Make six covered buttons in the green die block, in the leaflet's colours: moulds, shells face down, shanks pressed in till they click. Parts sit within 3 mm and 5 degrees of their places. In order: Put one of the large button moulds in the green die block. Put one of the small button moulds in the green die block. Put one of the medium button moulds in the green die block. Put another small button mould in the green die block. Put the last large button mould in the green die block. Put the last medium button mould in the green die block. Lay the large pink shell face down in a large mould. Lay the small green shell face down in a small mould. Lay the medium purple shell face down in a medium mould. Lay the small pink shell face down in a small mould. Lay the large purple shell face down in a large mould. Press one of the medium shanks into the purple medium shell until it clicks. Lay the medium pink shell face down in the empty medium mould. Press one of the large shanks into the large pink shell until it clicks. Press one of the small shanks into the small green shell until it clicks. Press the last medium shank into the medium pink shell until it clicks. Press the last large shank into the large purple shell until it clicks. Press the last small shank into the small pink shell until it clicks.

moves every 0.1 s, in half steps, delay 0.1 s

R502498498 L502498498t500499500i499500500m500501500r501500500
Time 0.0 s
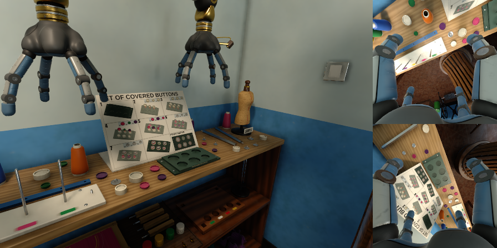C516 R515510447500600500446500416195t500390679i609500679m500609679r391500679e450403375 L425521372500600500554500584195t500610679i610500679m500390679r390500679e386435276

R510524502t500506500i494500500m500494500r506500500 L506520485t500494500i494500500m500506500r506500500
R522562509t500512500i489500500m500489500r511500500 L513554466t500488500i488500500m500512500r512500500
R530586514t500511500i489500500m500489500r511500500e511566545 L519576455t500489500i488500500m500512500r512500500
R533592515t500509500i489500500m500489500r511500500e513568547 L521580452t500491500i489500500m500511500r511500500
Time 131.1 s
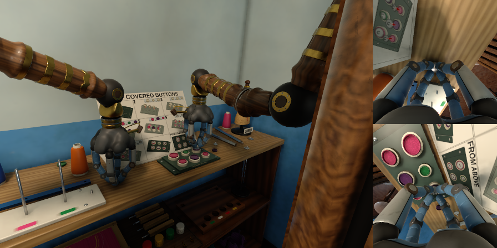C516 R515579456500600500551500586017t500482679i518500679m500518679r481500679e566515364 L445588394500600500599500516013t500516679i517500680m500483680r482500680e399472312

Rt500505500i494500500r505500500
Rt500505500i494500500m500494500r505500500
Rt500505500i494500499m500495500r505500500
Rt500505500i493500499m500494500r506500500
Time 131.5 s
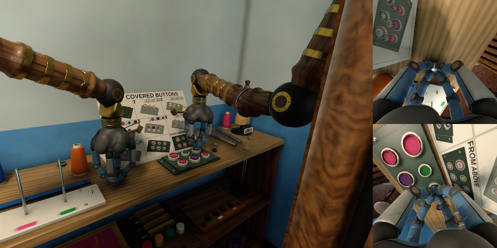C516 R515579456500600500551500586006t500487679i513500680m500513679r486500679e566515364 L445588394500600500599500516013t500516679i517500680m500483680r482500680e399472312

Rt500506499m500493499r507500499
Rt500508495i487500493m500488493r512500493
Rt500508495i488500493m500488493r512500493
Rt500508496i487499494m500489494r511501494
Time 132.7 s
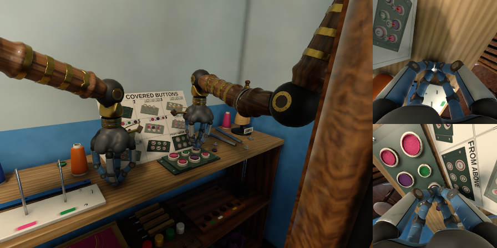C516 R515579456499600500551500586000t500492679i510502680m502508679r491497679e566515364 L445588394500600500599500516013t500516679i517500680m500483680r482500680e400472312

R504506499
R504500499t500502498i494498496m499496497r504503497
R504500497t500494499i503498498m499506499r495503499
R504496497t500488499i510498498m499512499r489503499 L502500498
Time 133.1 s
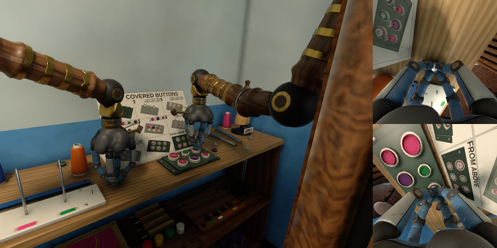C516 R515579456500600500551500586000t500491679i511502680m501509679r491497679e566515365 L445588394500600500599500516013t500516679i517500680m500483680r482500680e399472312

R502486498t500488500i510498499m498512500r488502500 L502490498
R507476503500498500500 L504478501
R528472528500488500500t500497500e480492513 L518466513
R552476553500478500500e474490526 L535462529
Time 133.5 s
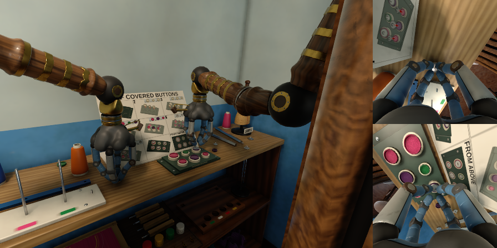C516 R516576457500600500549500587022t500479679i520500679m500520679r479500679e566515365 L446585394500600500599500516013t500516679i517500680m500483680r482500680e399471312

R563484569500472500500i501500500 L554462549
R564492575500470500500 L568462563e527510573
R557496580500470500500 L575468570e537514581
R545496584502470500500 L579478571e543514585
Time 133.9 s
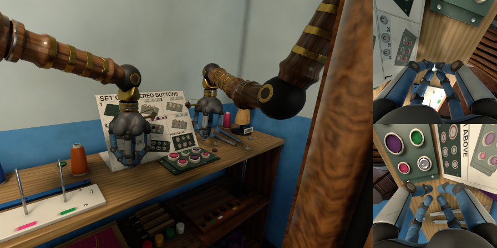C516 R529573473499600499529501596023t500479679i521500679m500521679r478500679e561512372 L458577406500600500599500516013t500516679i517500680m500483680r482500680e402471323

R519498588502470500500 L579484571e551514585
R493502588502470500500 L579488571e555512585
R476506584502470500500 L579494571e559510586
R471508573504474497500 L579498571e565508583
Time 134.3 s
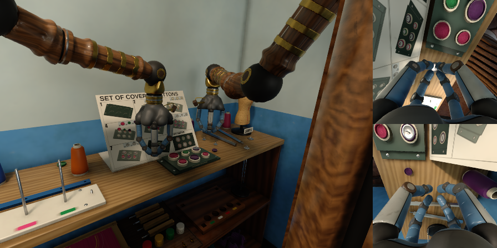C516 R532574492499600498506502600023t500479679i521500679m500521679r478500679e554505388 L476574422500600499599500516013t500516679i517500680m500483680r482500680e412474342

R480502541504484499500 L575500570e566506577
R493498509 L566504561e562504565
L541514532e542506538
L513524506e522510511
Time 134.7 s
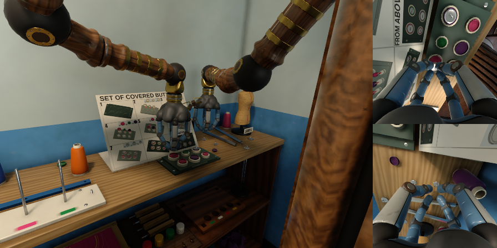C516 R529575501500600499496501600023t500479679i521500679m500521679r478500679e550499398 L491575437500600499599500516013t500516679i517500680m500483680r482500680e426475359

L497522496e510510499
L495514497e506506499
Le504504501
hold
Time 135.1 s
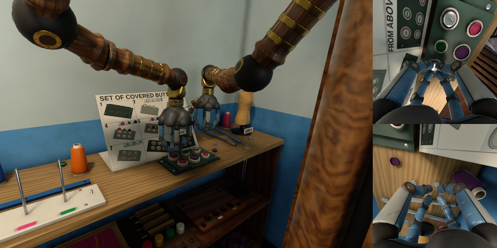C516 R528574500500600500496500600023t500479679i521500679m500521679r478500679e550499398 L492579437500600500599500516013t500516679i517500680m500483680r482500680e429476360

hold
hold
hold
hold
hold
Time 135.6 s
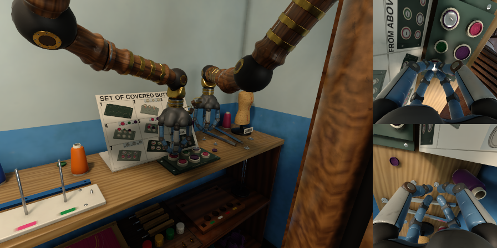C516 R528574500500600500496500600023t500479679i521500679m500521679r478500679e550499398 L491579437500600500599500516013t500516679i517500680m500483680r482500680e429477359

R497498496 L497498496
hold
hold
hold
R502514502500492500500 L499504496
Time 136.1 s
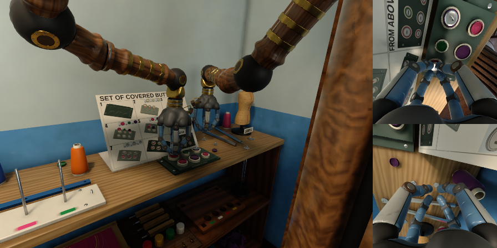C516 R528574500500600500496500600023t500479679i521500679m500521679r478500679e550499397 L491579437500600500599500516013t500516679i517500680m500483680r482500680e429477359

R501528506500484500500 L499506496
R501532508500480500500 L500506498
R501532506502482500500 L500506498
R502534502502490500500 L502506498
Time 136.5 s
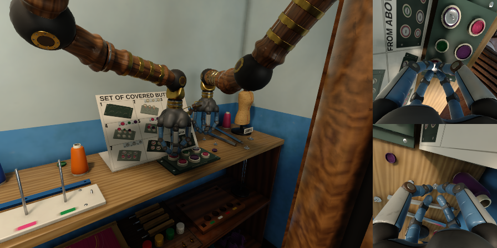C516 R528580502500600499486501599023t500479679i521500679m500521679r478500679e551498400 L491580437500600500599500516013t500516679i517500680m500483680r482500680e429477359

R502534498 L502504498
R502526498
R500516498
R500506498
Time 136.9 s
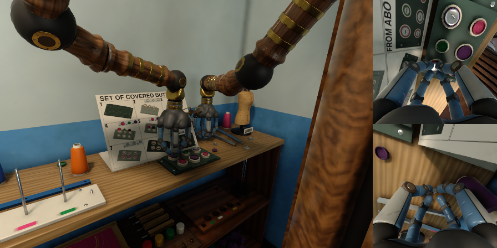C516 R528587502500600500482500598023t500479679i521500679m500521679r478500679e552498402 L491581437500600500599500516013t500516679i517500680m500483680r482500680e429477359

hold
hold
Rt500502500i497500500m500497500r503500500 L502502498
Rt500504500i495500500m500495500r505500500 L502500498t500498498i494500496m500506496r507500496
Rt500504500 L501494496t500502499i500500498m500501498r501500498
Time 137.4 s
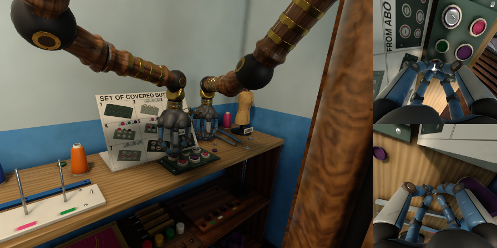C516 R528588502500600500482500598022t500479679i521500679m500521679r479500679e552498402 L491581437500600500599500516013t500516679i517500680m500483680r482500680e429477359

Rt500504500i495500500m500495500r505500500 L501488496t500505500i503500499m500497499r498500499
Rt500504500i495500500m500495500r505500500 Li503499499m500496500r497499499
Rt500504500i495500500m500495500r505500500 Li503499499m500496500r497499499
Rt500505501i494500500m500494500r506500500 Li502500500m500498500r498499500
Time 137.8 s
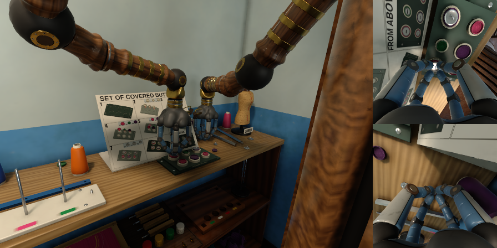C516 R528588502500600500482500598012t500484679i515500679m500515679r484500679e552498402 L491579436500600500599500516019t500520679i519500679m500481679r481501679e429477359

Rt500505500i499500499m500494499r501500499
Rt500505500m500494500
Rt500506499m500494499
Rt500503498i491500497m500495497r509500497 Lt500497500i497500500m500502500r503500500
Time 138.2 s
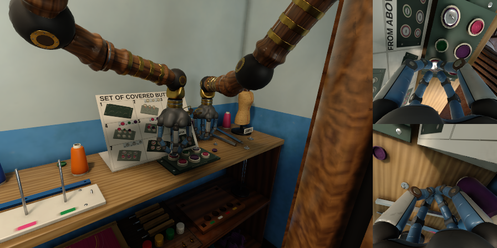C516 R528588502500600500482500598002t500489679i515500680m500510680r485500680e552498402 L491579436500600500599500516022t500521679i521500679m500479679r479500679e429476359

Rt500504497i489500496m500493495r511500496 Lt500494500i495500500m500505500r505500500
Li495500500r506500500
Lt500494500i495500500m500505500r506500500
Lt500494500i494500500m500505500r506500500
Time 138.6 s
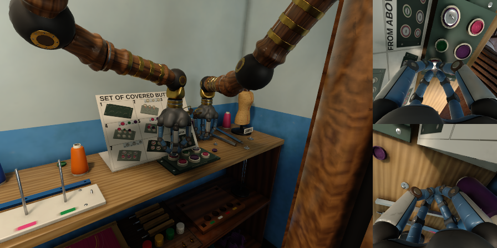C516 R528588502500600500482500598001t500490679i513500680m500510680r486499680e552498402 L491579436500600500599500516014t500516679i518500679m500482679r482500679e429477359

Lt500494500i494500500m500505500r506500500
Lt500494500i494500500m500505500r506500500
Lt500495499i493500499m500506500r507501499
Lt500498499i498500499m500507499
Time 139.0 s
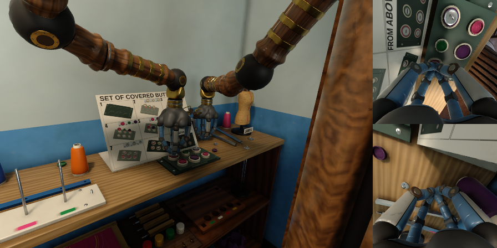C516 R528588502500600500482500598001t500489679i513500680m500510680r486499680e552498402 L491579436500600500599500516004t500510680i512500680m500487680r487499680e429477359

L500498498t500492495i489500494m500510494r512501493
L502500498
L502504498
L502510498
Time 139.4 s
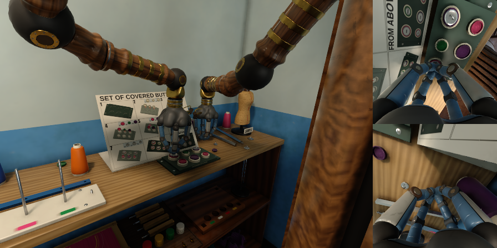C516 R528588502500600500482500598001t500490679i513500680m500510680r486499680e552498402 L491579436500600500599500516000t500508679i509502679m498491679r490498680e429476359

L502514498t500493497
L499516496
L499516496
hold
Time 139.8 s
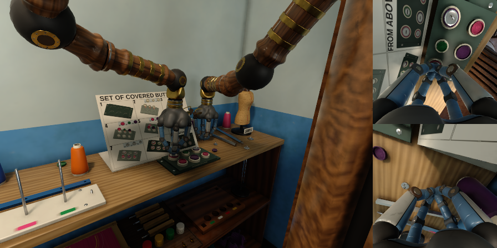C516 R528588502500600500482500598001t500490679i513500680m500510680r486499680e552498402 L491580437500600500599500516000t500507679i509501679m498490678r489497680e429477359

hold
L499508496t500498498i496499497m502503497r507503496
Rt500503498m500494496r510502495 L499500496t500516502i512499501m502488501r490503500
L502500498t500532502i527499500m502471501r471503501
L502496498t500531501i534499501m502471501r470502501
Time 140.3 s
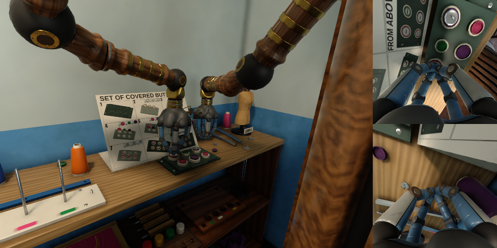C516 R528588502500600500482500598001t500489679i513500680m500510679r486499680e552498402 L491580436500600500599500516001t500510679i510501678m498489678r488498679e429476359

R502488498 L502484498t500522499i528499501m500474501r474501500
R503476493 L495472495t500511498r486500499
R511470480500498500500 L472464476e471492480
R521466463 L447458457m500497500e449488457
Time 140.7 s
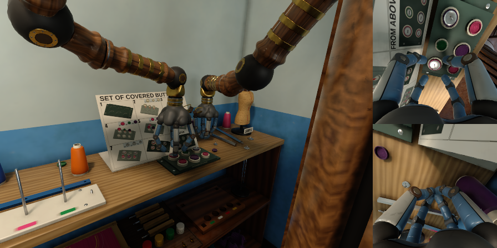C516 R528586502500600500482500598001t500489679i513500680m500510679r486500680e552498401 L491577436500600500599500516064t500542680i543500679m500458679r458500679e427475359

R525462440i490501495r510501495 L432458450e439484446
R521462422 L424462449e439480446
R503470413 L423464447e443478444
R483478412 L426464449e447476443
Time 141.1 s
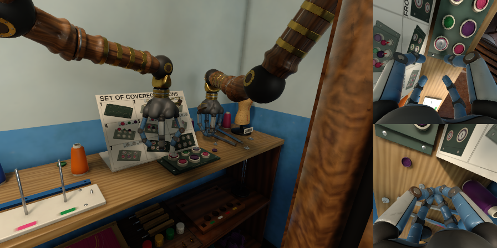C516 R533578490500600501481499598001t500489679i513500680m500510679r486500680e557507387 L476568427500600501599500516070t500545679i545500679m500455679r455500679e414472346

R463488413 L426466449e451472443
R449492417 L426466449e453472440
R441494420i489500494r511500494 L427462448e455468440
R439496420 L430460450e459468439
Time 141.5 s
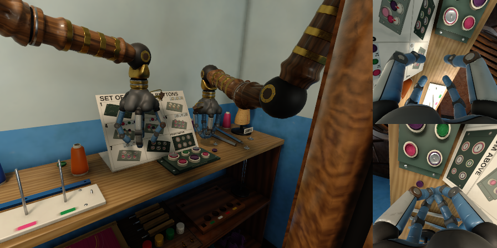C516 R525574471500600501481499598000t500490679i513500680m500509678r486500680e564513374 L459560415500600501599500516070t500545679i545500679m500455679r455500679e401466331

R438496422 L436458451e463466443
R438498424 L445464456e470468450
R439498428 L468478474e484482474
R446502437
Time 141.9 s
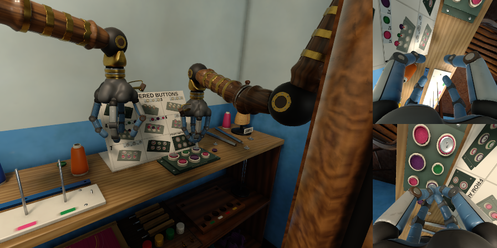C516 R511574454501600501481499598000t500490679i513500680m500509678r486500680e567515366 L445551405500600501599499516070t500545679i545500679m500455679r455500679e392459317

R470516464
R493526491
R504522499
R504512499
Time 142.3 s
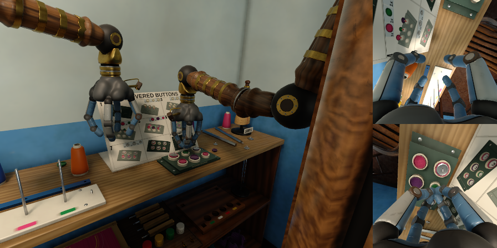C516 R503577446501600500481500598000t500490679i513500680m500509678r486500680e568516364 L443551404500600500599500516070t500545679i545500679m500455679r455500679e392458316

hold
R502500498i489499494m500496498r511499494
L502498498
hold
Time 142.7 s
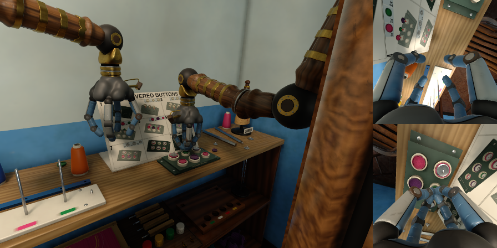C516 R503579446500600500481500598000t500490679i513500680m500509678r486500680e568516364 L443551404500600500599500516070t500545679i545500679m500455679r455500679e392458316

hold
hold
R504500501 L504498499
R506500501 L506498501
hold
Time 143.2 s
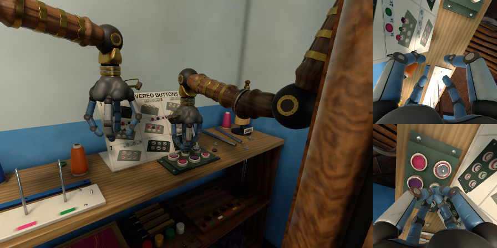C516 R503579446500600500481500598000t500490679i513500680m500509678r486500680e568516364 L443551404500600500599500516070t500545679i545500679m500455679r455500679e392458316

hold
R502498500
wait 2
R500500500
R500502500m500497499
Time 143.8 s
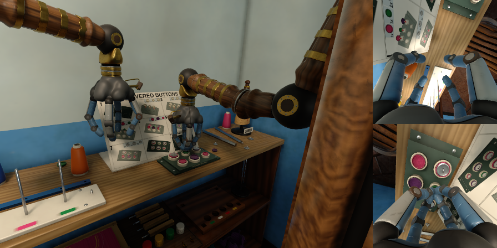C516 R503579446500600500481500598000t500490679i513500680m500509678r486500680e568516364 L444551404500600500599500516070t500545679i545500679m500455679r455500679e392458316

R500504500
R502504498
R502504498
R504504499
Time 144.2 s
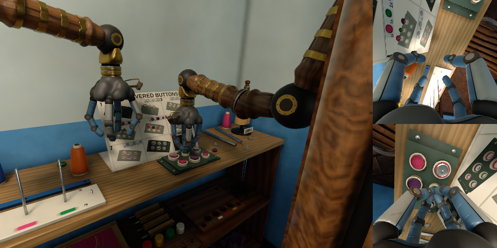C516 R503580446500600500481500598000t500490679i513500680m500509679r486499680e568516364 L444551404500600500599500516070t500545679i545500679m500455679r455500679e392458316

R504504499
R502504500
hold
hold
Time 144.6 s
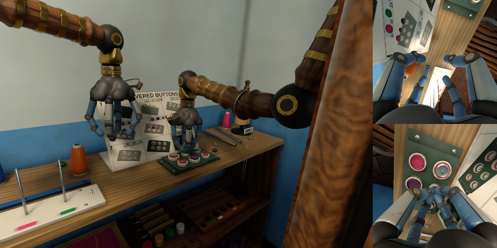C516 R503581446500600500481500598000t500489679i513500680m500509679r486499680e568516364 L444551404500600500599500516070t500545679i545500679m500455679r455500679e392458316

hold
Rt500502499i492499496m500498499r508499496
R504498499500504502500t500501500i497500499m500499500r503500499
R504492497500516502500t500499500i501500500m500501500r499500500
R504488497500532500500t500499500m500501500r499500500
R504490497500544500500t500498499i501500499m500502499r498500499
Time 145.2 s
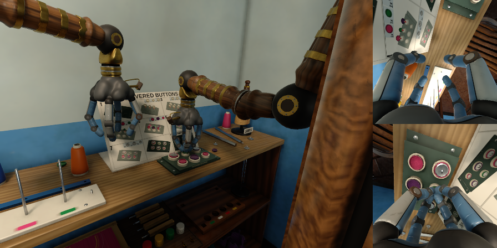C516 R503580446500600500486500599001t500489679i514500681m500509679r485499681e568516364 L444551404500600500599500516070t500545679i545500679m500455679r455500679e392458316

R504496497500550500500t500498499i502500499m500503499r498500499
R502498500500552500500t500495500i505500499m500506500r495500499
R502498500500552500500t500495500m500507500r496501499e481494495
R504498499500552500500i503500500m500506501r498501500
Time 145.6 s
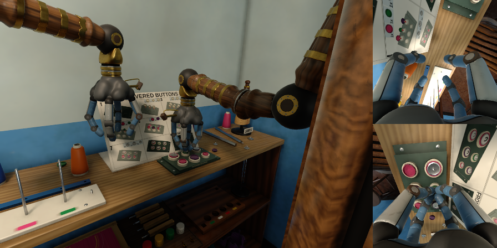C516 R503579446500600500523500597007t500486678i516500679m500512678r483499680e567516363 L444551404500600500599500516070t500545679i545500679m500455679r455500679e392458316

R502498498500548500500t500498500r500501500
R504500499500528500500i499500500
hold
hold
